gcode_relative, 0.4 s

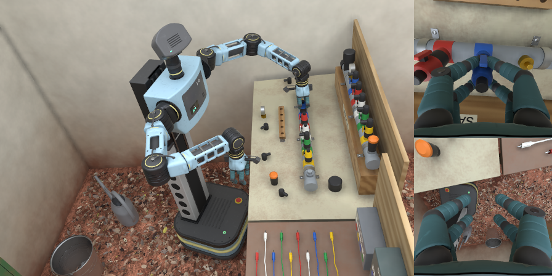R 406 -252 216, 0 0 -100, 12 -99 0, 35, tips 18 -25 131, 19 26 131, -19 25 131, -19 -25 131. L 512 350 123, 1 -1 -100, -35 94 -2, 6, tips 19 11 129, 19 -11 130, -19 -11 130, -19 10 130. Base. Camera 902 -1130 1380, -42 61 -67, 89 40 -20

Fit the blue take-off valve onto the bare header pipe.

T2 G91 G1 X0.2 Y0.1 Z-7.8 A0.0 B0.0 C0.0 S0.0
T2 M100 (thumb) -0.2 -2.5 -2.0
T2 M100 (index) 0.0 5.1 -4.0
T2 M100 (middle) 0.0 5.0 -3.5
T2 M100 (ring) 0.0 -5.1 -3.6
